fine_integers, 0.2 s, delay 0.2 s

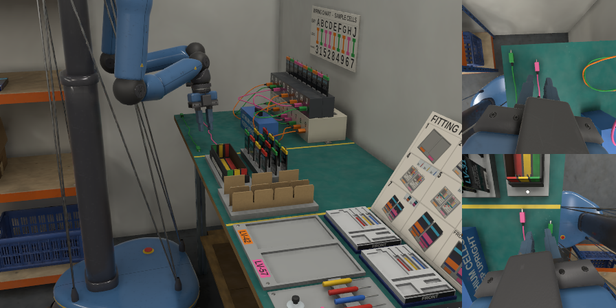R 283 -120 81, 3 -20 -98, -99 -11 -1, 24. L 350 241 100, 15 42 -89, 95 -31 1, 24. Base. Camera -135 -1776 622, 28 89 -35, 96 -30 -1
28268,-11989,8138,22406,-20038,2398,2381,35048,24117,9970,-22855,-16611,-5531,2390,0,0,0

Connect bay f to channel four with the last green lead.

25763,-10888,7064,20630,-21914,1808,2381,29288,29286,7432,-20196,-18351,-5492,2390,-13,3,0
